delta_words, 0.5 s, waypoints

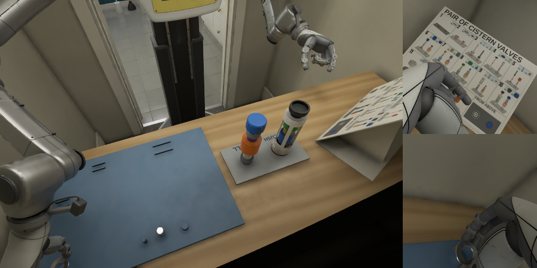R -332 528 48, 0 100 -1, -32 -1 -95, 32, tips 14 25 134, 26 73 135, 7 74 136, -10 43 64. L 382 434 616, -19 41 -89, -98 0 21, 36, tips 13 -15 134, 16 -87 136, 7 -47 80, -11 -44 71. Base. Camera 600, -3 79 61, 100 3 0

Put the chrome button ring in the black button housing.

R right 117 up 59 away 67 ccw 7 close 15t501513497i499494498m500493498r499502496 L right 0 close 1t500500500i500500500m500500500r500500500 B500500500
